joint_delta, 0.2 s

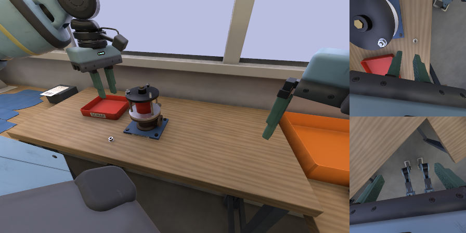R joints 153 9 -84 87 120 -101 82, 432 18 206, 0 0 -100, 0 -100 0, 110. L joints 62 104 1 115 117 -112 -53, 326 471 177, 0 0 -100, -98 -18 0, 25. Torso joints 321. Camera 203 63 357, 57 58 -58, 71 -70 0

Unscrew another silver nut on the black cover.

R499499499499499501500500 L402555568461525537331500
